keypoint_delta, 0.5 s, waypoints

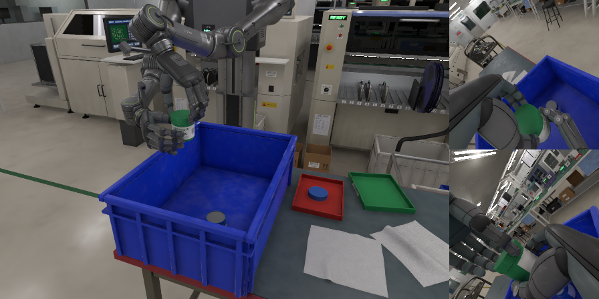R -116 324 769, 97 6 -23, -23 4 -97, 54, tips 17 25 147, 25 97 149, 5 98 149, -15 92 145, -33 104 131. L -117 274 759, -2 100 5, -85 -4 53, 56, tips 20 -19 148, 25 -92 149, 5 -93 150, -15 -83 144, -32 -87 130. Camera 1402, 0 45 89, 100 0 0

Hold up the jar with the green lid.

R499499500496501484503500513t507537488i499477496m500486497r500500500l500502499 L500500500497501504504501499t500501500i500499500m500499500r500499500l500499500
